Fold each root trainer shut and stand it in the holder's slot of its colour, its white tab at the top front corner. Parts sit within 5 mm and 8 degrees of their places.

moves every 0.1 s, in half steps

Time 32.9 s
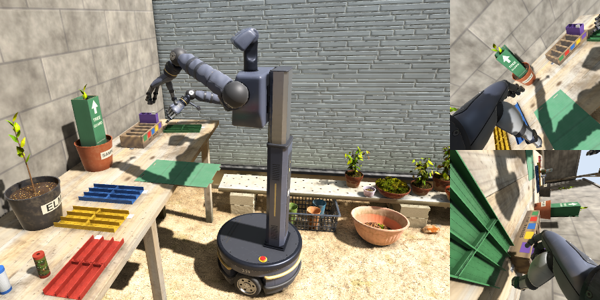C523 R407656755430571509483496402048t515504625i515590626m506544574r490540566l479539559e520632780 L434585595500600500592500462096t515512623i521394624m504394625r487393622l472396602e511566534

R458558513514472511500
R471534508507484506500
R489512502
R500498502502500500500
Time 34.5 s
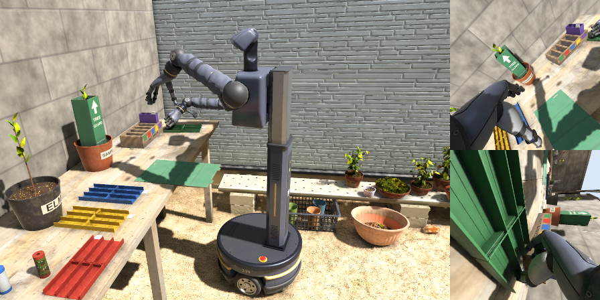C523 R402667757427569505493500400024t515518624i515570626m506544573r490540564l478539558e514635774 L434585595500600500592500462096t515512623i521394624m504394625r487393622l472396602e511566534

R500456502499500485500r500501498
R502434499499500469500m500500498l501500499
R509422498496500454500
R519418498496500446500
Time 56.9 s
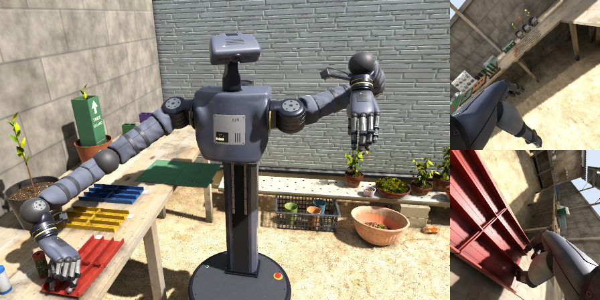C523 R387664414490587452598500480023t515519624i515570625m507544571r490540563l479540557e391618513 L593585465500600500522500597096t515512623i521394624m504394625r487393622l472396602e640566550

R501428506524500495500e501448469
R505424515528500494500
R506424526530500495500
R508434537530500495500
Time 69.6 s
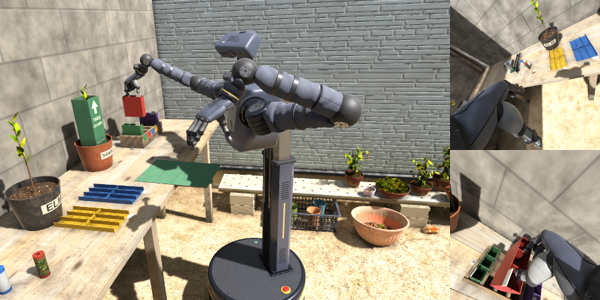C523 R368602705500600494402501521022t514520625i515569626m507545563r490543556l478541551e463589713 L490585470500600500596500530096t515512623i521394624m504394625r487393622l472396602e588566472

R500580500
R500592500
R500590500
R500570500
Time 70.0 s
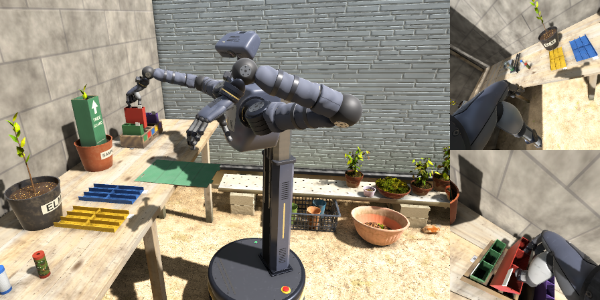C523 R368618705499600493402501521022t514520625i515569626m507545563r490543556l478541551e469589716 L490585470500600500596500530096t515512623i521394624m504394625r487393622l472396602e588566472

R500550498
R502546500
R500550500
R500552500
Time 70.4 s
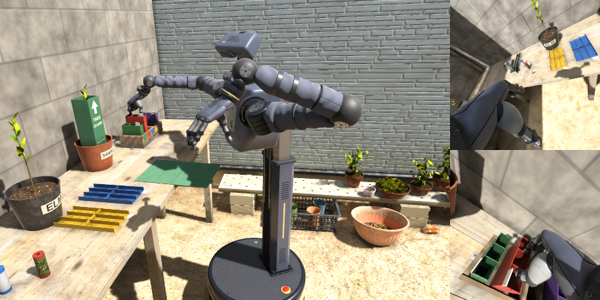C523 R368631705499600493402501521022t514520625i515569626m507545563r490543556l478541551e471589717 L490585470500600500596500529096t515512623i521394624m504394625r487393622l472396602e588566472

R500546500
R500536500
R500524498
hold
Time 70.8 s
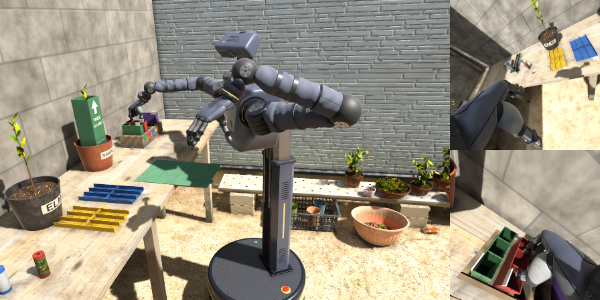C523 R368639705499600493402501521022t514520625i515569626m507545563r490543556l478541551e471589717 L490585470500600500596500529096t515512623i521394624m504394625r487393622l472396602e588566472

R500502500
hold
R500502500
Rt501507499i501493499
R500500500t500502500i500498500
R500498500t500499500i500501500
R500492500t500498500i500502500
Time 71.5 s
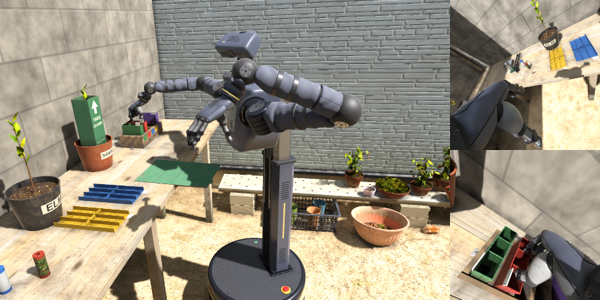C523 R368639705499600493402501521024t514519625i515571626m507545563r490543556l478541551e471589717 L490585470500600500596500530096t515512623i521394624m504394625r487393622l472396602e588566472

R500484500t500497500i500503500
R500468500t500496500i500504500
R507456496t500489500i500512500m500499505r500499502l500499502
R541448475504492501500t501486500i500516500m500500506r500498506l501498505
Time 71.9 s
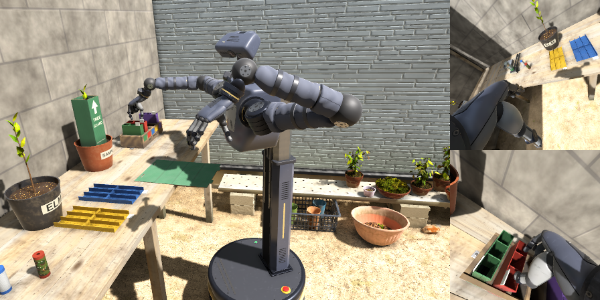C523 R369632704499600494402501520035t514511625i515579626m507544565r490542557l478541552e472588717 L490585470500600500596500530096t515512623i521394624m504394625r487393622l472396602e588566472

R575446450507482504500t501490500m500501507r500499505l500499504e566456524
R583456419509472506500m500500506r500499503e563464519
R568470393510468509500m500499505r500500502l500500502e539480509
R544488375512466509500
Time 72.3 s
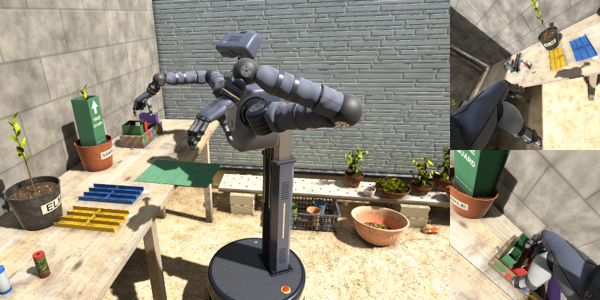C523 R384624685494600501400494500047t515504625i515589626m507544573r490541562l478540556e483581720 L490585470500600500596500530096t515512623i521394624m504394625r487393622l472396602e587566472

R525500368513464507500r500500502
R511508365513464507500r500500502l501500502
R504512367513464507500m500500501
R498514368510466509500r500500502
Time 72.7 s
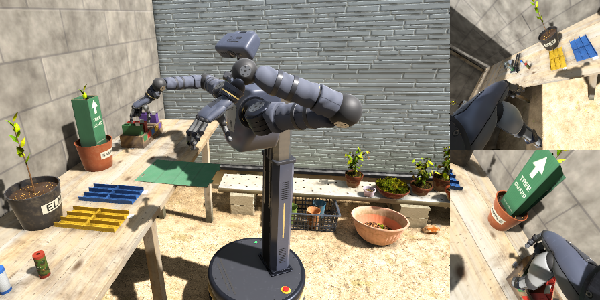C523 R386626657487599509404490473047t515504625i515589626m507543574r490541564l479539559e474587718 L490585470500600500596500530096t515512623i521394624m504394625r487393622l472396602e587566472

R492518369510466509500l500500501
R487522370512466509500
R483526371512464509500e412552438
R481528372512464509500r500499501
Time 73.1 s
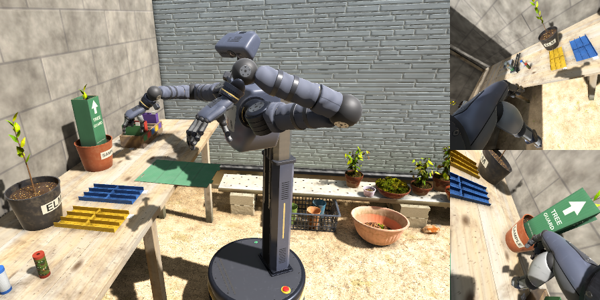C523 R382630630478597513415488449047t515504625i515589626m507543574r490541565l479539559e455599707 L490585470500600500596500530096t515512623i521394624m504394625r487393622l472396602e587566472

R478528374512466509500
R476532375512466509500
R471532378512466509500
R469536380512466509500
